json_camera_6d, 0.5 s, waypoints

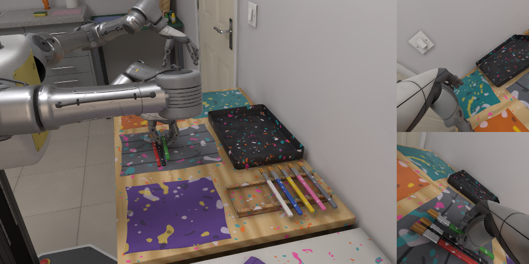R -117 30 1167, 4 87 49, 97 -15 19, 8, tips 17 40 134, 24 64 135, 6 64 135, -11 65 131. L -71 -266 1326, 4 87 49, -97 14 -18, 104, tips 9 10 133, 25 -112 135, 7 -113 135, -11 -113 131. Base. Camera 1427, -4 -87 -49
{"right": {"position": [-0.117, 0.030, 1.167], "rotation": [-0.236, -0.465, 0.853, 0.971, -0.152, 0.185], "gripper": 0.008, "thumb": [0.017, 0.040, 0.134], "index": [0.024, 0.064, 0.135], "middle": [0.006, 0.064, 0.135], "ring": [-0.011, 0.065, 0.131]}, "left": {"position": [-0.071, -0.266, 1.326], "rotation": [0.224, 0.471, -0.853, -0.974, 0.143, -0.177], "gripper": 0.104, "thumb": [0.009, 0.010, 0.133], "index": [0.025, -0.112, 0.135], "middle": [0.007, -0.113, 0.135], "ring": [-0.011, -0.113, 0.131]}, "base": [0.000, 0.000, 0.000]}

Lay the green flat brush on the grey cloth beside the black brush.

{"right": {"position": [-0.117, 0.032, 1.168], "rotation": [-0.236, -0.465, 0.853, 0.971, -0.152, 0.185], "gripper": 0.000, "thumb": [0.016, 0.050, 0.130], "index": [0.024, 0.060, 0.134], "middle": [0.006, 0.062, 0.134], "ring": [-0.012, 0.064, 0.131]}, "left": {"position": [-0.070, -0.265, 1.326], "rotation": [0.224, 0.474, -0.852, -0.974, 0.143, -0.177], "gripper": 0.104, "thumb": [0.009, 0.010, 0.133], "index": [0.025, -0.112, 0.135], "middle": [0.007, -0.113, 0.135], "ring": [-0.011, -0.113, 0.131]}, "base": [0.000, 0.000, 0.000]}
